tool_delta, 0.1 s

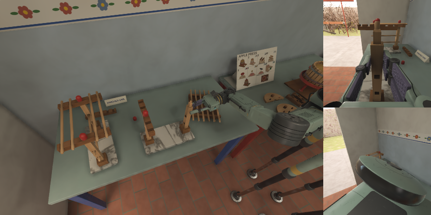R 167 623 511, -93 11 -34, -35 0 94, 25. Base. Camera 1590, 0 76 64, 100 0 0

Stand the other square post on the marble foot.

R498500500500500500524 B500500500
